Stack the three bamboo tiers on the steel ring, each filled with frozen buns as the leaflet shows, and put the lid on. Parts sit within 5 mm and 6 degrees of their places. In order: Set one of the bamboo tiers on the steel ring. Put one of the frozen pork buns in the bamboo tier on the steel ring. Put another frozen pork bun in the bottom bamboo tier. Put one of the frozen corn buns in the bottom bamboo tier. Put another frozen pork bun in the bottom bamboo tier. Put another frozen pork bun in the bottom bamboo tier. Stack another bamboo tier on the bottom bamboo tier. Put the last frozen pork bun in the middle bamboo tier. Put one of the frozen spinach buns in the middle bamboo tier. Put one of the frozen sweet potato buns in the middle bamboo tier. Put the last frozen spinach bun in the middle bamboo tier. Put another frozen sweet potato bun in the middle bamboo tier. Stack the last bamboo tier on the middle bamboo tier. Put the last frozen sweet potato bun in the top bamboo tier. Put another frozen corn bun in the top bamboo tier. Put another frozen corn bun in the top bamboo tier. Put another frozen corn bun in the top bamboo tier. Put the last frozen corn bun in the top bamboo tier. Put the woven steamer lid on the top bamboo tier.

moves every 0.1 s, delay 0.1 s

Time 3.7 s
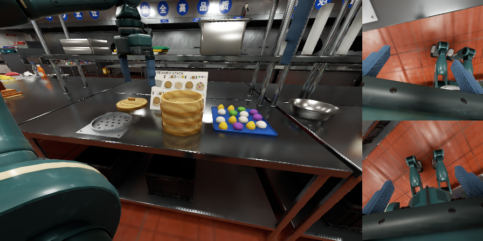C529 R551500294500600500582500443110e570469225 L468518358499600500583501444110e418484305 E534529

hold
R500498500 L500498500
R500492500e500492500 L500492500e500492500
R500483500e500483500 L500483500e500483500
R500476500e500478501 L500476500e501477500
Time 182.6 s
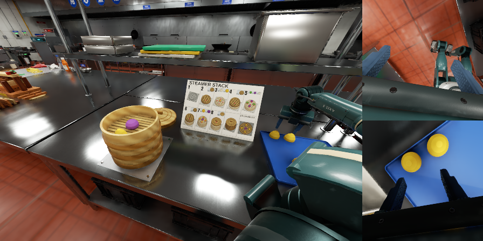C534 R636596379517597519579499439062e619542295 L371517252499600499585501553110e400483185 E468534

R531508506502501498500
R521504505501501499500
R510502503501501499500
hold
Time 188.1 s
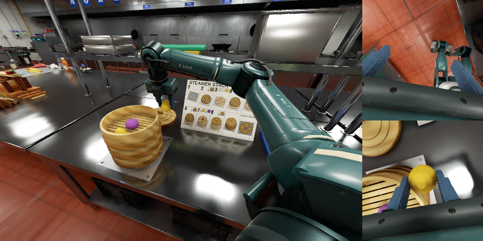C534 R486561376511596525594499465046e551522342 L371517252499600499585501553110e400483185 E468534

R445505511500497500500
R451505511501497500500
R458504510501497500500
R469503508501497501500
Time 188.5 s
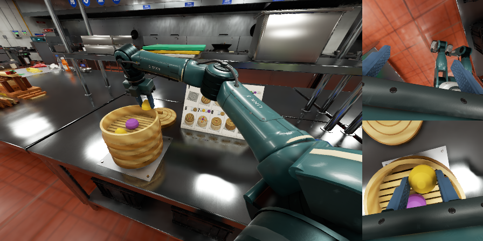C534 R461563381510596525595499469046e527522339 L371517252499600499585501553110e400482185 E468534

R479502505
R490500503
hold
R500500501
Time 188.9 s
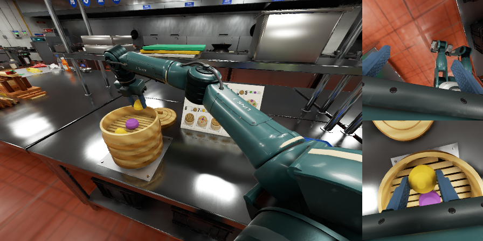C534 R453564383508596526596500471046e515523335 L371517252499600499585501553110e400483185 E468534

hold
R501501500
R500508500
R500517501
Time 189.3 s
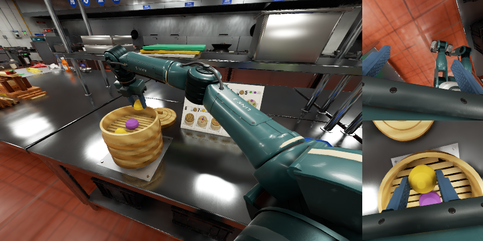C534 R453564383508596526596500471046e515523335 L371517252499600499585501553110e400483185 E468534

R500524501
R500525500
R500521500501500500500
R500515500
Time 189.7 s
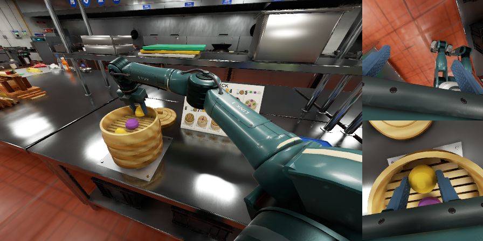C534 R453573383508596526596500471046e516527336 L371517252499600499585501553110e400483185 E468534

R500510500
R500507500500500500516
R500505500
R500502500
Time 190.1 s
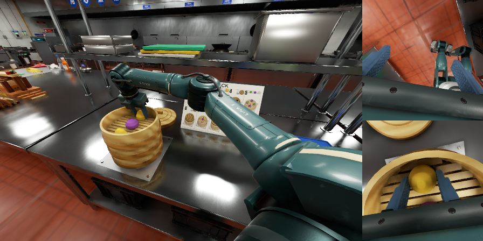C534 R453578383508596527596500471051e517529337 L371517252499600499585501553110e400483185 E468534

hold
hold
hold
R500488500
R502475500500500500504
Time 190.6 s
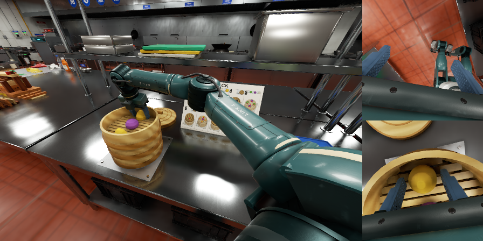C534 R453578383508596527596500471062e517529337 L371517252499600499585501553110e400483185 E468534

R509464498500501500500
R520462496499502500500
R536474492499504500500
R550489489499507500500
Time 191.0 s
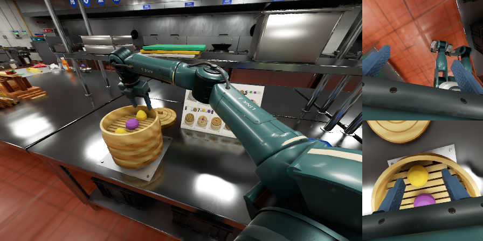C534 R459563382509596526595500469066e520523337 L371517252499600499585501553110e400483185 E468534

R557499487498508500500
R559501487498508500500
R559502487498507500500
R559503486498507500500
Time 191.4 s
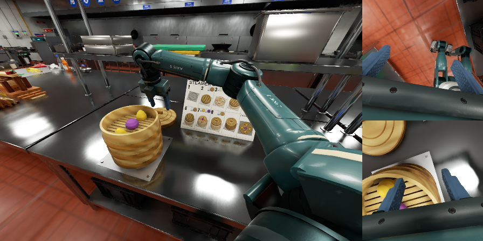C534 R482562376511596524591500459066e544522342 L371517252499600499585501553110e400483185 E468534

R557504486498506500500
R556506487498506500500
R557508487498506500500
R557510487498507501500
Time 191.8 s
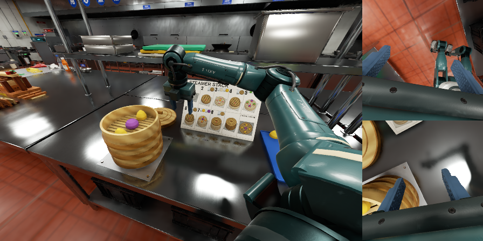C534 R506564371512597522587500451066e567525339 L371517252499600499585501553110e400483185 E468534

R557512487498508501500
R556513487498509501500
R557515487498509500500
R555516488499508500500
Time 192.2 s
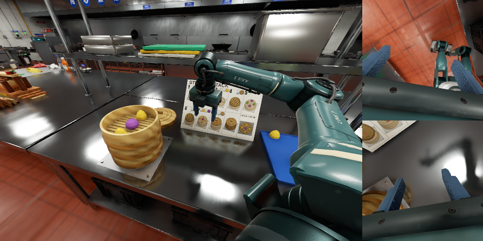C534 R530569365512598518581501441066e589531330 L371517252499600499585501553110e400483185 E468534

R555517488499507500500
R555516487499507501500
R555516487499507501500
R555516488499507501500
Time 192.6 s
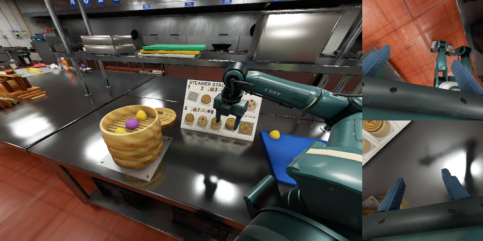C534 R550575361513598516575501434066e607536315 L371517252499600499585501553110e400483185 E468534

R554516488498507500500e525513455
R555516487498507500500e523514454
R554516488499506501500
R555517488499507501500
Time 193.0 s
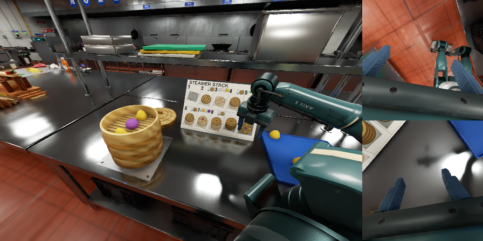C534 R576582354513598513568500426066e618542296 L371517252499600499585501553110e400483185 E468534

R555517487499507500500
R554516487499507500500e508508461
R555516488499507501500e505509465
R554516488499507501500e503505470
